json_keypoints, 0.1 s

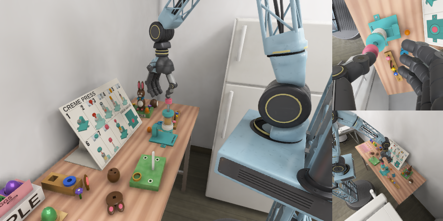R 564 -41 261, -4 0 -100, 100 -3 -4, 46, tips 0 -35 175, 30 34 178, 0 34 178, -30 34 178. Base. Camera 54 672 603, 50 -74 -45, -82 -57 3
{"arm": {"points": [568.1, -41.3, 381.2, 530.9, -40.5, 262.5, 596.5, -42.3, 260.1], "thumb": [0.0, -34.7, 174.7], "index": [30.3, 34.0, 178.1], "middle": [0.0, 34.3, 178.1], "ring": [-30.3, 33.8, 178.2]}, "base": [0.0, 0.0, 0.000]}

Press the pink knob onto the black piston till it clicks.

{"arm": {"points": [564.0, -40.9, 386.1, 519.6, -40.2, 266.1, 608.7, -42.5, 266.2], "thumb": [0.0, -52.7, 178.7], "index": [30.3, 43.0, 178.1], "middle": [0.0, 43.3, 178.1], "ring": [-30.3, 42.8, 178.2]}, "base": [0.2, 0.0, 0.000]}
